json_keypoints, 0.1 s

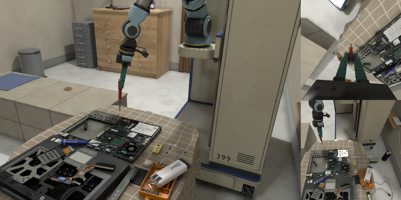R 560 -357 135, 12 -16 -98, 82 57 1, 18. Camera 1417 174 513, -83 -38 -41, -42 91 0
{"arm": {"points": [545.4, -337.7, 252.9, 544.8, -368.0, 135.2, 576.1, -346.4, 135.6]}}

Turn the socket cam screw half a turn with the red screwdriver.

{"arm": {"points": [552.7, -346.5, 250.4, 545.8, -366.0, 130.9, 574.6, -346.1, 131.1]}}
